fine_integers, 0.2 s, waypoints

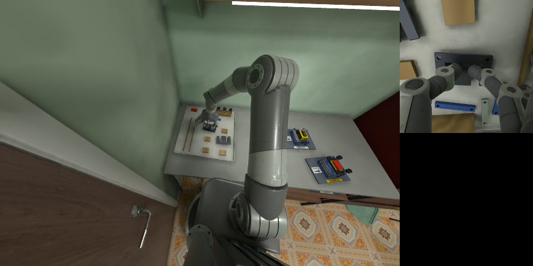R 560 240 42, 0 0 -100, 6 100 0, 8, tips 0 -19 176, 30 104 172, 0 13 179, -30 103 173. Base. Camera 7 173 835, 52 13 -85, 24 -97 0
56044,23996,4192,-993,-31385,-63,814,0,-1878,17634,3034,10448,17183,0,1266,17881,-3034,10339,17279,0,0,0

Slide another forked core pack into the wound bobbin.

56075,23913,4426,-986,-31377,-64,0,0,-625,17141,3034,9902,17495,0,-469,17090,-3034,10213,17375,9,1,3
